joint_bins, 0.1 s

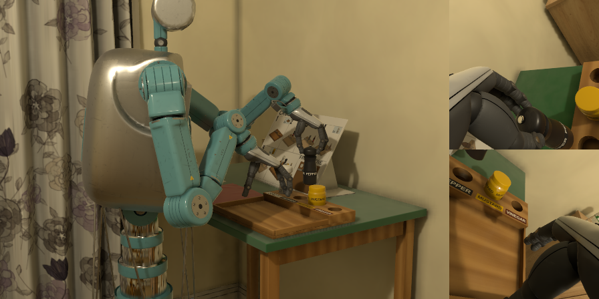R joints 13 16 -39 144 -9 -110 38, 348 -119 892, 0 0 -100, 100 0 0, 96, tips 15 -12 123, 21 106 124, 4 106 125. L joints 54 20 -40 108 29 -95 32, 537 99 968, 1 0 -100, -96 28 -1, 35, tips 15 -21 124, 21 -70 125, 4 -71 125. Torso joints 301. Base. Camera 15 -1685 1294, 14 98 -17, 99 -14 -1

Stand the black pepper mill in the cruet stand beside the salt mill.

128 128 128 128 128 128 128 255 128 128 128 128 128 128 128 128 128 123 129 125 134 127 130 127 51 128 128 128 128 128 128 128 128 128 128 128 128 128
